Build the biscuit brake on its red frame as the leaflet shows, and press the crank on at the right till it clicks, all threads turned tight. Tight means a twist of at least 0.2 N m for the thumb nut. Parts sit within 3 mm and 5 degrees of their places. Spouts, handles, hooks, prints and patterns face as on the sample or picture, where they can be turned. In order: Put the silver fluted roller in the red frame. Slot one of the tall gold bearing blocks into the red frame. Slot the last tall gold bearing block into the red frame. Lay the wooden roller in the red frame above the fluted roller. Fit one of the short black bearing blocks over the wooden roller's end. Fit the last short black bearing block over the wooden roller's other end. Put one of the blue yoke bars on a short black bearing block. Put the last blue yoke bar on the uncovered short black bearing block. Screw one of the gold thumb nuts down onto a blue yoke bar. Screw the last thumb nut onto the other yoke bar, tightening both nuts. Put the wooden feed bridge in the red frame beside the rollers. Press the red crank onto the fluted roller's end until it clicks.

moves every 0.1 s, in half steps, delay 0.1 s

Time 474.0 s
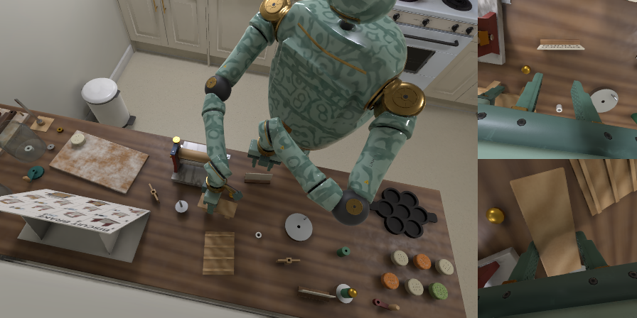C561 R495737331494598480470479407055e496672413 L538711357501600499596499472044e585660306

R497410539501496498500e444466539 L580490430499560496500e596498464
R494410553 L579488432500562494500e601498470
R494414561502496499500 L579488432500562494500
R492418567 L580490430500562494500
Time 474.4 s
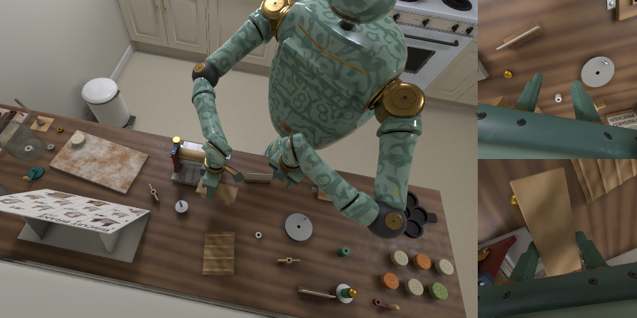C561 R494718340494598479472478406055e484666421 L555709342504600499574496432044e606660298

R492420569 L580490428502562494500
R489424572501496498500 L582490431502562492500
R487426578 L579488432502560492500
R484432581502496499500 L570490440502554494500
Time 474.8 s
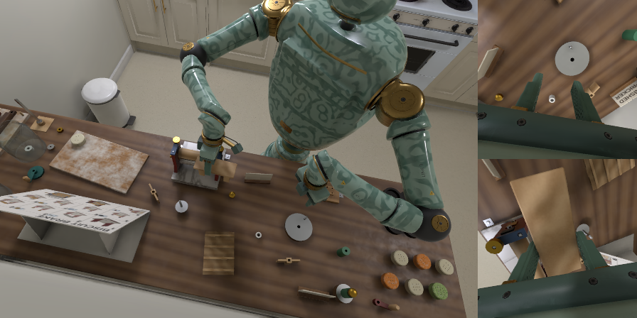C561 R492701355495598479475479406055e474657434 L573707327508600497534495406044e631656296

R481438582 L559492449502546494500
R478446587502498499500 L540494466501530496500
R474460592502496499500 L520496483501514498500
R468486597
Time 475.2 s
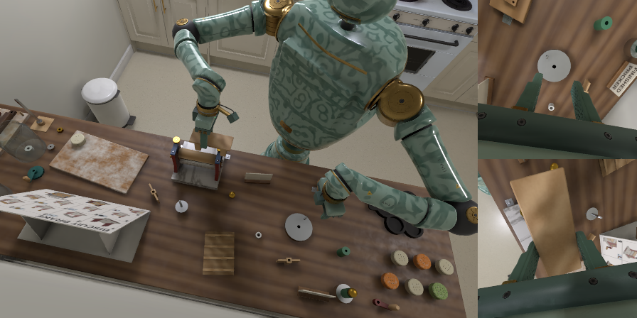C561 R487688374495598480477479405055e467648450 L584705317510599496506496400044e648649298

R466516592500496500500
R468548578
R471574560502496499500
R475590541
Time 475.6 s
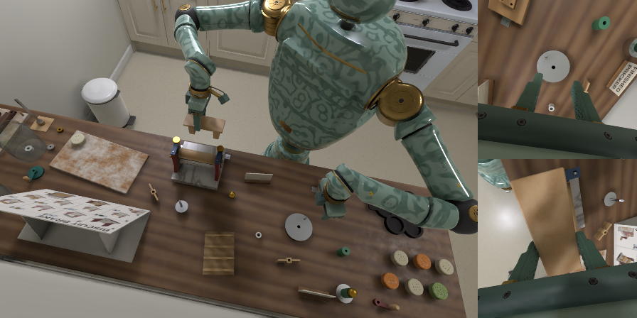C561 R480695392496598480480479404055e466649471 L585705317510599496506496400044e649649299

R480598525502496501500
R487596515
R491590508499498502500
R496568501
